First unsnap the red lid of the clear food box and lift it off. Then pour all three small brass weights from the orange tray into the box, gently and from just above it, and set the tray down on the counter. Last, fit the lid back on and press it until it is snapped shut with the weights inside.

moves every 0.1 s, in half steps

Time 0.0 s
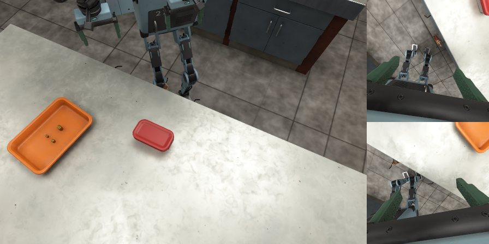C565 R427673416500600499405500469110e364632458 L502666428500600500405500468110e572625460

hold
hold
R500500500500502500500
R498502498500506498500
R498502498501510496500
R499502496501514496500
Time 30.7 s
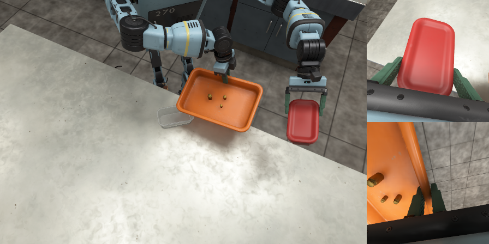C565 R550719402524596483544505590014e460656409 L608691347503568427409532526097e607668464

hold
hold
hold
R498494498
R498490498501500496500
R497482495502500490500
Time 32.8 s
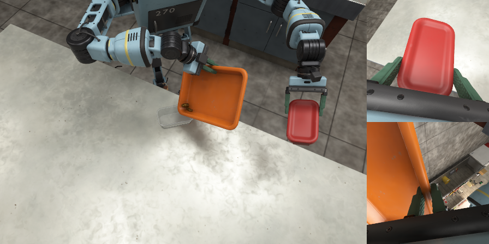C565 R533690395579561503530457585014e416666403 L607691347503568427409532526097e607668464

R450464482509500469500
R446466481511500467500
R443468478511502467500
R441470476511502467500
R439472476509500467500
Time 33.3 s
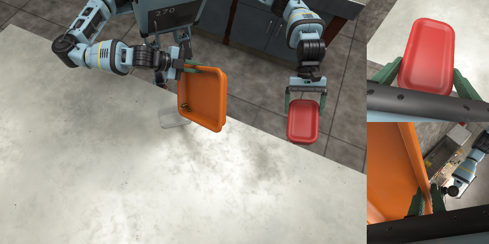C565 R518681390594533508515440579014e396679409 L607691347503568427409532526097e607668464

R439478478509500469500
R439482478511500469500
R441484478511500469500
R447488479509500473500
R454492482506500479500
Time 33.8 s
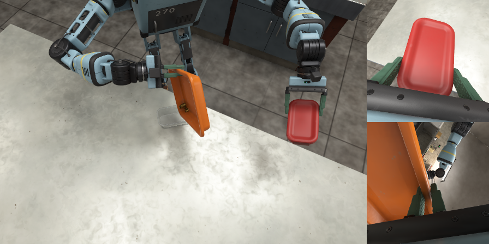C565 R503677384599508510498432573014e385694418 L607691347503568427409532526097e607668464

R462496486505500481500
R467498489505500483500
R469498489505500485500
R467498489505500485500
R467500489507500483500
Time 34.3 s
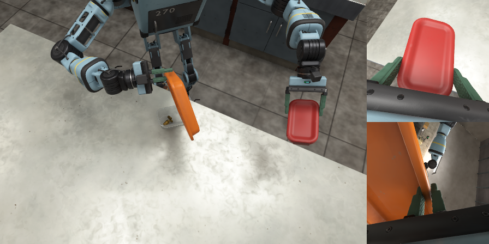C565 R493677381599490510486429569014e381702424 L607691347503568427409532526097e607668464

R469502489507500483500
R469504489505500485500
R467504489505500485500
R467504489505498485500
R469506489505500485500e500522514
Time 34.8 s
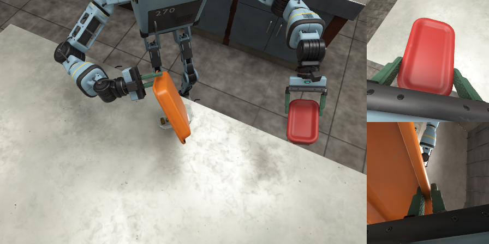C565 R484678377596475509475428565014e380709428 L607691347503568427409532526097e607668464

R475506490504500487500e500520512
R481504493504500488500e500516510
R488502496501500492500e501510506
R496500499e502506502
Re502504500
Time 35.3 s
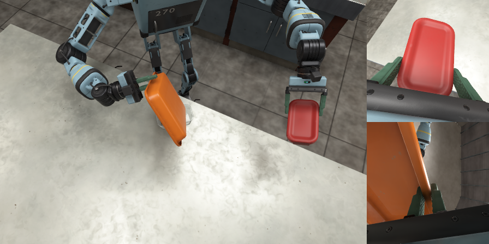C565 R480679376594468508470428563014e380712431 L607691347503568427409532526097e607668464

R500498500500500498500
hold
R500500500
hold
hold
R492488501502502502500
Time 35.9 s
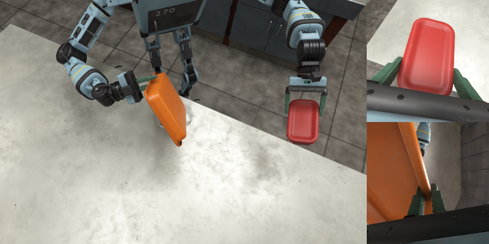C565 R480679376594468508470428562014e381712431 L607691347503568427409532526097e607668464

R480476499507506509500
R466462496511512520500
R455458493514516527500
R447462491517520533500
R443472489520522536500
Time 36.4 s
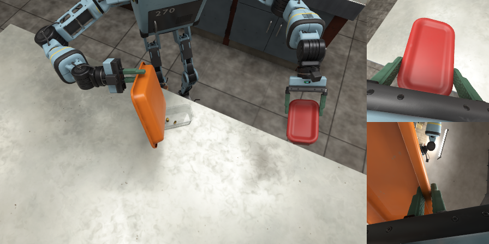C565 R468670374599492491498416554014e367694436 L608691347503568427409532526097e607668464

R440486484520522538500
R440500482520522538500
R441512478520522536500
R441520476520522536500
R441526474520522538500
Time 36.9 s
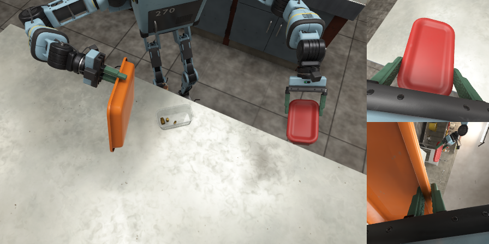C565 R452672368591530473538413532014e358677444 L607691347503568427409532526097e607668464

R439530474520524538500
R438536471520524538500
R436540471522522538500
R436544469522522536500
R436548467520522536500
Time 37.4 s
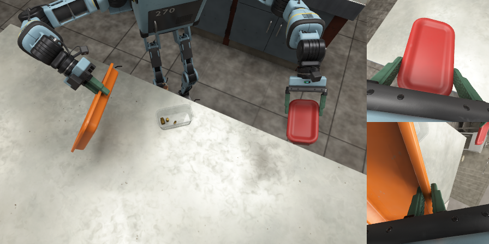C565 R434683360567566465571429502014e359676442 L607691347503568427409532526097e607668464

R435552467520522538500
R433556467522522538500
R429562466522522538500e524500465
R427566466522522538500e526500464
R424568467522522538500e528504464
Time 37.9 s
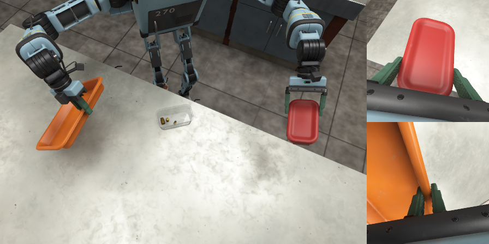C565 R414699351531590471588461473014e365676434 L607691347503568427409532526097e607668464

R422572469522522538500e531508462
R420578469522522538500e532510463
R418584468522520538500e537512461
R420584471520520538500
R423586475519518534500
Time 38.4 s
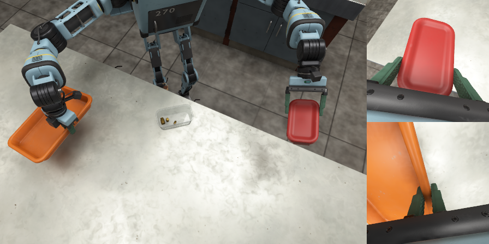C565 R393718344497599486588496452014e373679424 L607690347503568427409532526097e607668464

R437586479516514527500
R452582484513512522500
R465578490509508518500
R477574494506504511500
R485566495505502507500
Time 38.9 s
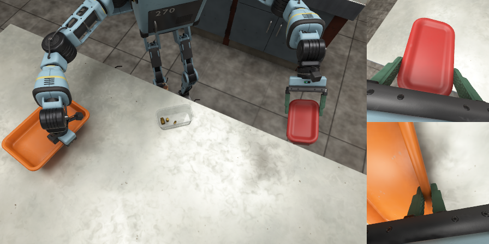C565 R380741340478597498581517443014e382685418 L607691347503568427409532526097e607668464

R490552496503502505500
R496540499
R500528502
R502518502
R500512500502500502500
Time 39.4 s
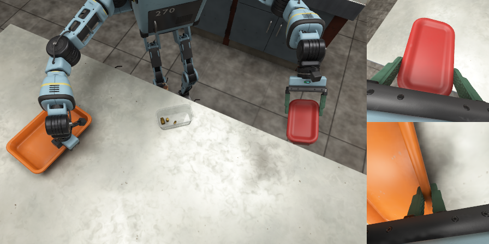C565 R379750340476597499580519443014e385689417 L607691347503568427409532526097e607668464

hold
hold
hold
hold
R500500500500500500535 L475506504502506500500
L448514510506512501500
